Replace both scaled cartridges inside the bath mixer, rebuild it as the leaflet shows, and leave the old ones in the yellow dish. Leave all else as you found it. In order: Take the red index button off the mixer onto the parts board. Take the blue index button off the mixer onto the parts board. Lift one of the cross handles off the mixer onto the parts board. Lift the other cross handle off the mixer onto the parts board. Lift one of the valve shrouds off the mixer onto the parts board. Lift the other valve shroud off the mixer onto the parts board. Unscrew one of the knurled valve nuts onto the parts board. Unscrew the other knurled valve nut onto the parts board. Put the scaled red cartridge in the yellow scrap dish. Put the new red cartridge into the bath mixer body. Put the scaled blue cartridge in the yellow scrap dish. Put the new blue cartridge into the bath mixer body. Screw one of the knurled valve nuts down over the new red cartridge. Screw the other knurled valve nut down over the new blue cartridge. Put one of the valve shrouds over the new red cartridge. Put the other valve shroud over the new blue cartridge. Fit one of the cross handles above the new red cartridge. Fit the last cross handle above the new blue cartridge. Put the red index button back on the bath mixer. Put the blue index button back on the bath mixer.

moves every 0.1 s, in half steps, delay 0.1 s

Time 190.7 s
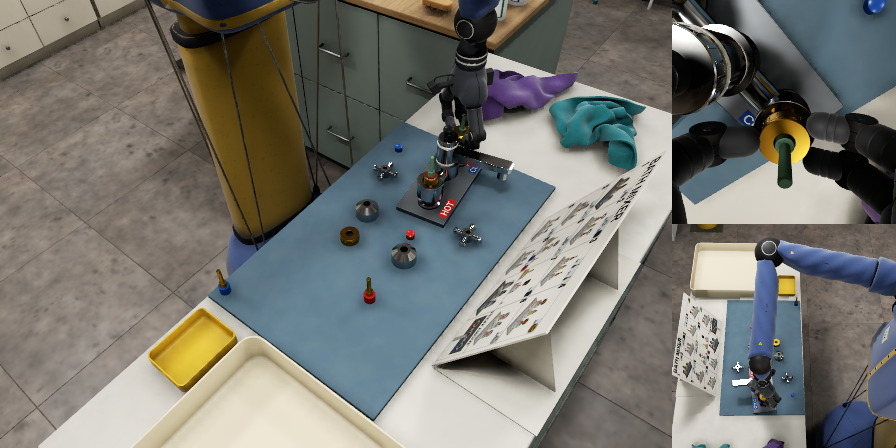C548 R553699490500600500477500597032t500471659i515525660m485525660e484567419

R500498502498476500500t500506497i500498498m500498499
R500498502498438500500t500509496i500494497m500495498e509478507
R500498504500410500500
R501498506500404500500t500508498i500494499m500494498e511468511
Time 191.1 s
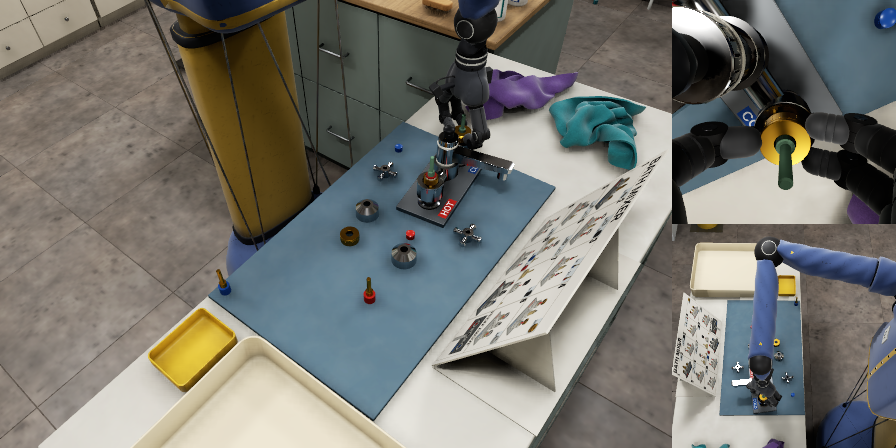C548 R553699489500600500457500590029t500473657i515524659m485525659e485564420

R501498506500404500500
R500498504500402500500
R500498504500400500500t500508497e511464513
R500498504500398500500
